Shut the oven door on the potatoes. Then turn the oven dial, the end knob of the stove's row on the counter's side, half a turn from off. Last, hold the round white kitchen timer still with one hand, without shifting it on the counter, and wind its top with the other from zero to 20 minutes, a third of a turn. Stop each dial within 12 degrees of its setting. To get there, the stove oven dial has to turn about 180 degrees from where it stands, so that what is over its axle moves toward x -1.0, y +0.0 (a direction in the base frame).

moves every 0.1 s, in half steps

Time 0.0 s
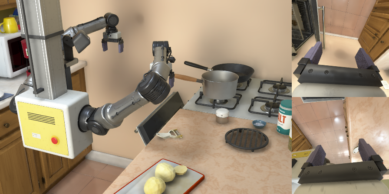C523 R514662660500600500590500456094e503634581 L450646765500600500410500544094e380626731

hold
B504500495
B515500481
B530500464
B543501449
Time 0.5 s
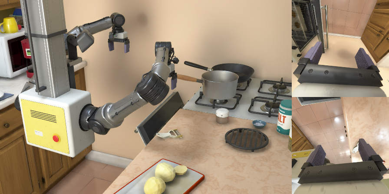C523 R518662658500600500586500449094e502634581 L462646767500600500414500551094e388626737

B551503440
B553505437
B549507439
B541508448
B529507463
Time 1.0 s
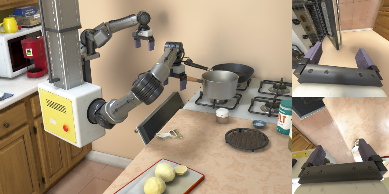C523 R529662654500600500573500432094e496634581 L498646773500600500427500568094e419626758

B515504481
hold
hold
hold
hold
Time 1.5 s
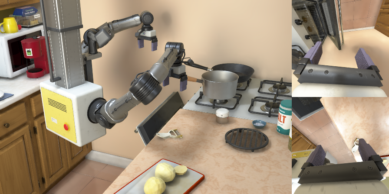C523 R529662653500600500572500430094e495634581 L500646772500600500428500569094e423626761

hold
hold
hold
L495510502498502499468
L489520504499504497500e471494530
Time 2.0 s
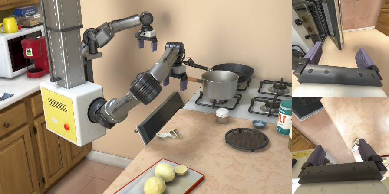C523 R530662653500600500572500430094e495634581 L500647773500600500428500570094e423625762

L479536507499506493500e452492552
L469554509496510489500e436500571
L457572510494514486500e423510587
L449586513495516484500e416518588
L446594513493518483500e415522580
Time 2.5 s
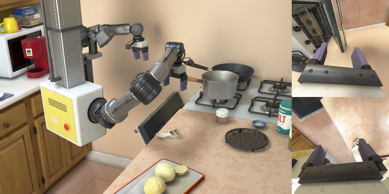C523 R530662653500600500572500430094e495634581 L491663775511599496436510577069e404626781

L442600513493520483500e416530574
L442600513496518482500e419538569
L444602514496518480500e423546564
L449602508496522478500e428552560
L458600504496526473500e435558555
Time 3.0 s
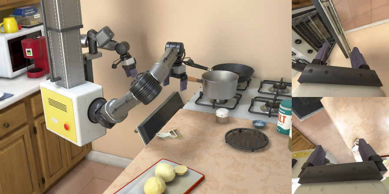C523 R530662653500600500572500430094e495634581 L475693779530595487458525587062e383637799

L472600497498528468500e445564548
L485598490499530462500e455570545
L498596481503534454500e466576541
L508594475505536449500e478578536
L512590472506534447500e490574529
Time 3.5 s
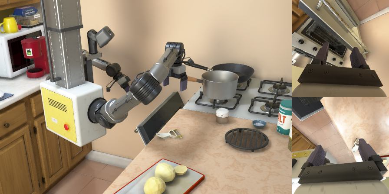C523 R530662653500600500572500430094e495634581 L473720774560576475499532595062e372657811

L512584472508532448500e496584527
L512578472511528452500e492618530
L513574475512522454500
L513574478511518456500
L516580481509516460500
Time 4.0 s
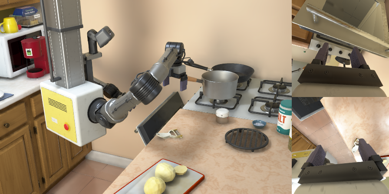C523 R530662653500600500572500430094e495634581 L476741767580548465532516593062e369689817

L519584485510514462500
L524580483511510470500
L532574480508506475500
L542554479506502483500
L547534477503500490500
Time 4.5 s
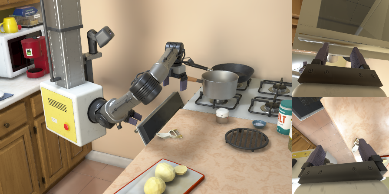C523 R529662653500600500572500430094e495634581 L484759761587531461541501591062e371722812

L555506476
L561488472501500498500
L566472471
L581466462
L596462456
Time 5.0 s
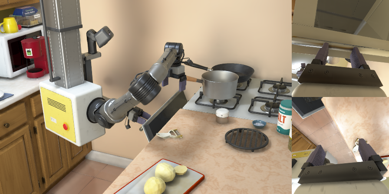C523 R529662654500600500572500430094e495634581 L499753754586530460542501591062e386724809

L597466454
L590474458
L584480462
L579486463
L575490466
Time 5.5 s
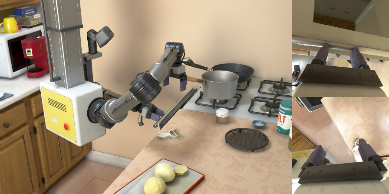C523 R529662654500600500572500430094e495634581 L519744744587529459542502591062e407720803

L570494468
L564498471
L557502475
L552504477
L547502477
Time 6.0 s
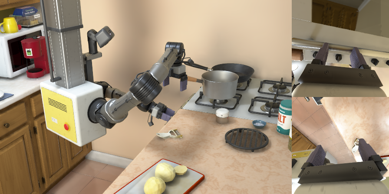C523 R530662653500600500572500430094e495634581 L534742737587530460541501591062e421717795

L544494479
L538492483
L534494486
L529496487
L523496489
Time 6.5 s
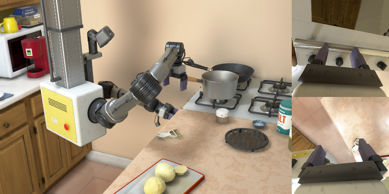C523 R530662653500600500572500430094e495634581 L544740733587530461541500591062e431714788

L515498492
L509498496
hold
hold
L497496501
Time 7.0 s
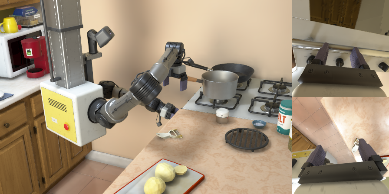C523 R530662653500600500572500430094e495634581 L545740732587530461541500591062e433713786

L493490501498500499500e494494508
L487480496496500496500
L483472485493500492500
L485466468489500490500
L488458452488502487500
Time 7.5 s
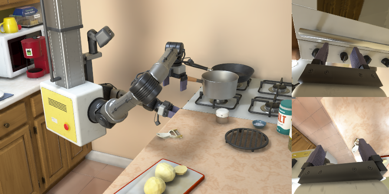C523 R529662653500600500572500430094e495634581 L542732727589522459541503591062e430718787

L491456442487502485500
L494456441486502484500
L496458442483500485500
L497462443485500486500
L504470451488502487500
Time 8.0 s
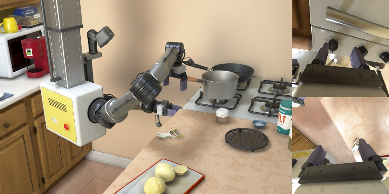C523 R530662653500600500572500430094e495634581 L540722713590506457542509590062e431733776

L513478462491502491500
L521488472
L527496478499500497500
L529498483
L524500487
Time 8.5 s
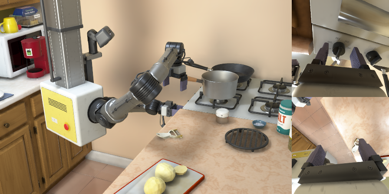C523 R530662653500600500572500430094e495634581 L547719705590500456544510589062e436734768

L518500491
L511502496
L505500498
hold
L500500500
hold
L500500500500500500462
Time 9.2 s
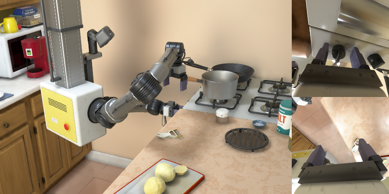C523 R530662653500600500572500430094e495634581 L549719704590500456544510589062e438733766

L498498499
L497494496
L497494496
L500496496
L499498497
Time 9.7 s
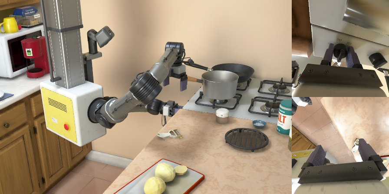C523 R530662653500600500572500430094e495634581 L549718703590500456544510589037e439733765

hold
hold
L500500500503500499500
L500500500515500492500
L500500500532500485500
L500500500553500475500
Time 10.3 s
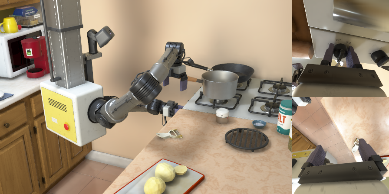C523 R530662653500600500572500430094e495634581 L549718703590500456544497590037e439732766

L500500500572500464500
L500500500586500458500
L501500498595500454500
L501500498598500453500e510448521
L501500498599500454500
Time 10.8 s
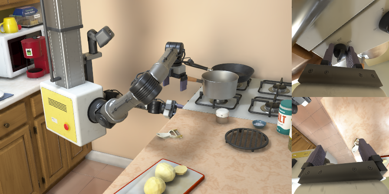C523 R530662653500600500572500430094e495634581 L548718703590499456526420554037e441722771

L501500498599500454500
L501500498599500454500
L501500498599500454500
L501500498599500454500
L501500498598500455500
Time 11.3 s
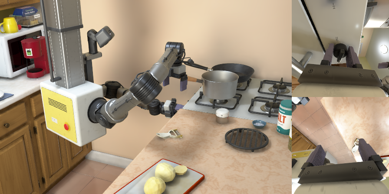C523 R530662653500600500572500430094e495634581 L548718703590499456486405474037e444708774

L501500498598500455500e519410494
L501500498594498455500
L501500498588498459500
L501500498570498468500
L501500498552498477500
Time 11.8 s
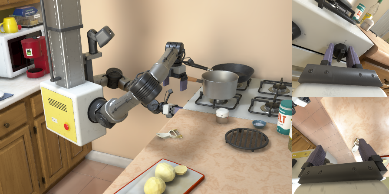C523 R530662653500600500572500430094e495634581 L548718703590500455457470415037e447688771

L501500498529498487500
hold
hold
L501500498498500499523
hold
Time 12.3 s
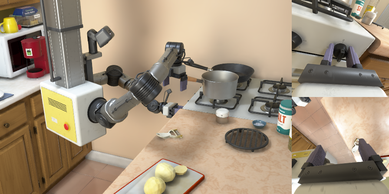C523 R530662653500600500572500430094e495634581 L548718703590500456456490411037e448685770

hold
hold
hold
hold
hold
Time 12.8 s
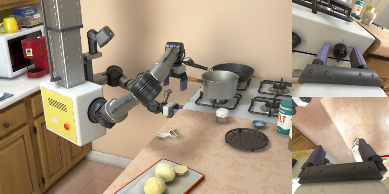C523 R530662653500600500572500430094e495634581 L548718703590500456456489411060e448685770

L491500504e496486504
L481498511e491484513
L470496521
L459494533501498503500
L450486546
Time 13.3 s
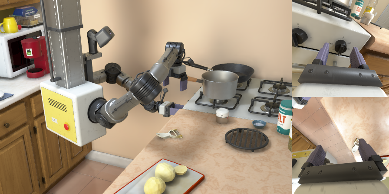C523 R530662653500600500572500430094e495634581 L542717707590500456457489411060e444681775

L447474561501500503500
L453462577501498503500e443456561
L462454586500498504500e437452558
L469448589499498506500
L473444594501498507500
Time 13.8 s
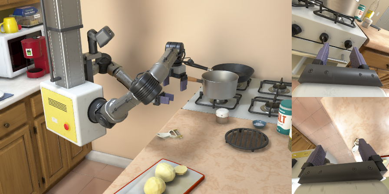C523 R530662653500600500572500430094e495634581 L530707728591504458459488410060e428670791

L475442595502498505500
L477442596502498505500
L477444591502498505500
L478450585499496506500
L482458572
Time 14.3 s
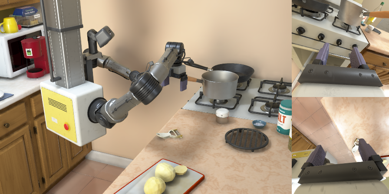C523 R530662653500600500572500430094e495634581 L523691753591510460462486409060e409666804

L486466555501498503500
L489478539501498503500
L495484524
L499494511
hold
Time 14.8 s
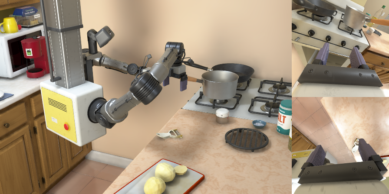C523 R530662653500600500572500430094e495634581 L521686762592511461463486408060e403667807

L500500500500500500500
hold
L500498500
R500494500 L500494500
R500484500e500484500 L500484500e500484500
R500474500e500472500 L500472500e500470500
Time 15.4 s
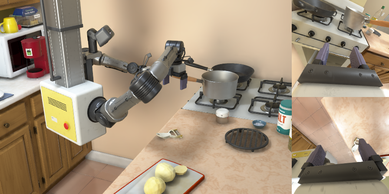C523 R530660653500600500572500430094e495632582 L521684762592512461463486408060e402666807

R500464500e500464500 L500464500e500462500
R500456500e499460502 L500458500e500458500
R500448500e498454504 L500450500e498452499
R500454500e499456502 L500454500e500456500
R500456500e500458500 L500456500e500458500
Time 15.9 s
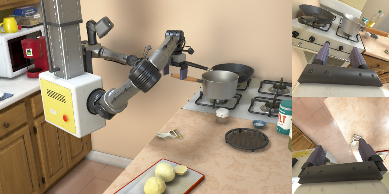C523 R530647653500600500572500430094e495621582 L521671762592512461463486408060e402654807

R500458500e500458500 L500458500e500458500
R500458500e500458500 L500458500e500458500
R500462500e500460500 L500460500e500460500
R500462500e500460500 L500460500e500460500
R500462500e500460500 L500462500e500460500
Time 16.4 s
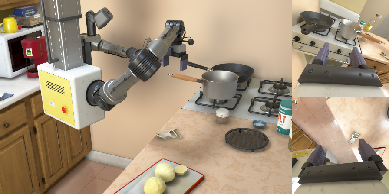C523 R530637653500600500572500430094e495610582 L521661762592511461463486408060e402643807

R500458500e500460500 L500460500e500460500
R500462500e502462501 L500462500e500462500
R500462500e500460500 L500460500e500460500
R500462500e500460500 L500462500e500460500
R500460500e500460500 L500460500e500460500
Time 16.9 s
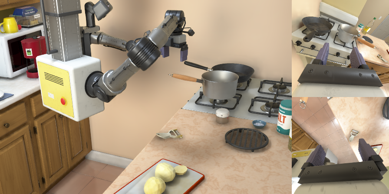C523 R530625653500600500572500430094e495599582 L521649762592511461463486408060e402632807

R500460500e502462501 L500460500e500462500
R500460500e500462500 L500462500e500462500
R500462500e500462500 L500462500e500462500
R500464500e500462500 L500462500e500462500
R500466500e501464498 L500466500e502464501
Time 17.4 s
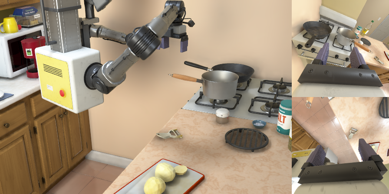C523 R530615653500600500572500430094e495588582 L521638762592511461463486408060e402621807

R500474500e504466497 L500474500e502470501
R500484500e504478497 L500484500e502482501
hold
L500500500
hold
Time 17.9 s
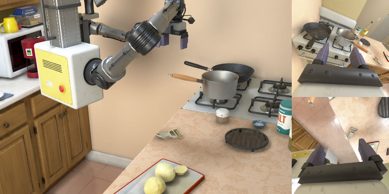C523 R530612653500600500572500430094e495584581 L521636762592512461463486408060e403617807

hold
hold
hold
B500500496
B501501489
B502501482
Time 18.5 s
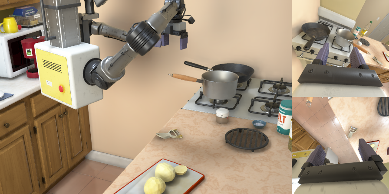C523 R529612651500600500570500429094e494584580 L523636760591511460461486409060e404617807

B503501476
B503501469
B504501463
B505502457
B506503452
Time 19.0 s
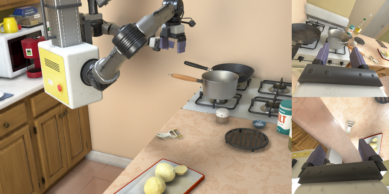C523 R526612638500600500561500421094e482584571 L533636747585511449451486414060e422617808

B507504447
B508504442
B508504437
B509506433
B509507429
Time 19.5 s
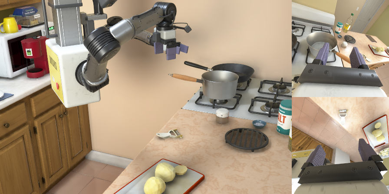C523 R515612613500600500540500408094e458584561 L548636717570511429431486429060e453617805

B509507426
B510508423
B510510420
B509511418
B509511417
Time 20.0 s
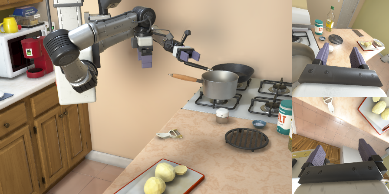C523 R495612592500600500514500401094e424584557 L555636684549512413414486450060e489617792

B509512416
B507513415
B506514415
B506514416
B506514417
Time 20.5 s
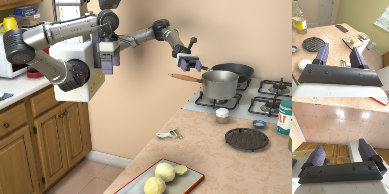C523 R460612576500600500479500402094e385584566 L548636641515512402403486483060e521617768

B504513419
B502513421
L497502501 B502513423
B502512426
B500511430
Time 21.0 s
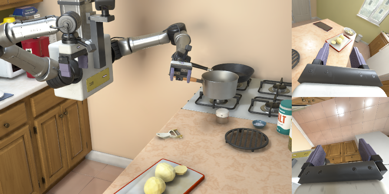C523 R427612574500600500451500413094e351584586 L530636610486512402402486512060e541617739

B499510433
B500510437
B499509442
B498507448
B499506453
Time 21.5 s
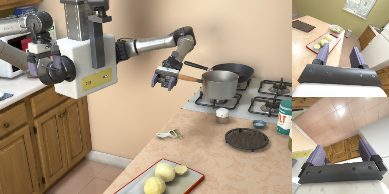C523 R399612579500600500433500426094e328584608 L508636592465512407407486533060e548617714

B499506458
B498505464
B499503471
B500502476
B499502483
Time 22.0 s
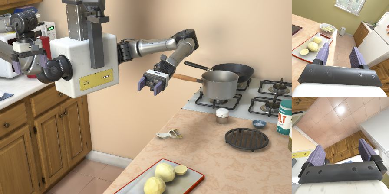C523 R386612583500600500425500434094e317584623 L495636583454511412411486544060e549617699

B499502489
hold
hold
hold
hold
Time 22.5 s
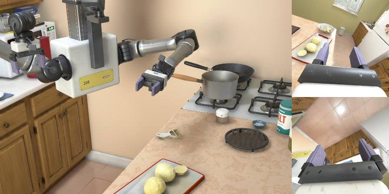C523 R384612584500600500424500435094e316584625 L494636583453511412412486545060e549617697

hold
hold
R500510500501502498492 L502500501500500500520
R499522497501504498500 L505502503
R500538496502510496500 L511504505503498499500
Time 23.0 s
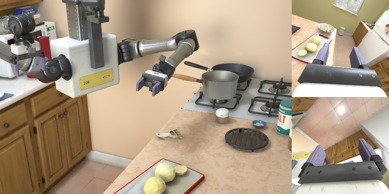C523 R384615584501600500422501437094e315585625 L495636583453512412412486545060e550618697

R500556496503514495500 L516506508504498500500
R499576493504518491500 L520508510505498498500
R498594490504520488500 L523512512505498498500
R496608489506524487500e472554488 L529510514507496499500
R498616490506528487500e475548492 L536514518510494498500
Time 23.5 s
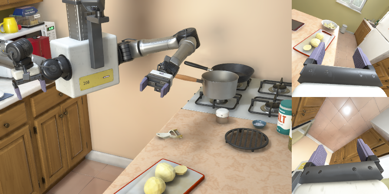C523 R383640581511599504412512454086e309597621 L501638586456517412410484541080e551616701

R499618488506528487500e481540493 L539514520510494498500
R503616490509528487500 L546516521510494498500
R513604496511528487500 L549520522511494496500
R529590501511526487500 L555520525513494497500
R547572508510526489500 L556520526513494497500
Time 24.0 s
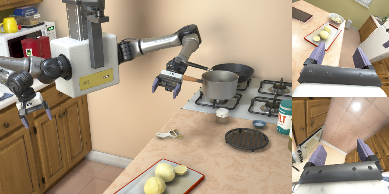C523 R388668580524597508406526479086e306607616 L514643593462527412408482534080e554614710

R566556515510526489500 L558522527513492497500
R586538525513526488500 L560522528513492496500
R598522531513524488500 L556520526513492496500
R587510528509520491500 L546516521510494498500
R564504519507516495500 L532512516507496499500
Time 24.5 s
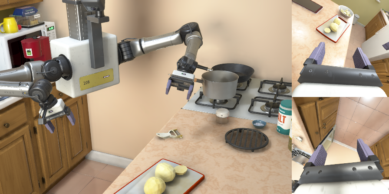C523 R410676587535593511406535502086e313630599 L529649599468538413405481526080e556613718

R553502515507514495500e552676454 L527512513507496499500
R555504516507512495500e564636462 L527510513507496499500
R573504523508514493500e585614460 L535512515508494497500
R598506531511520492500 L547518521511492496500
R617506538514522489500 L558518527511492496500
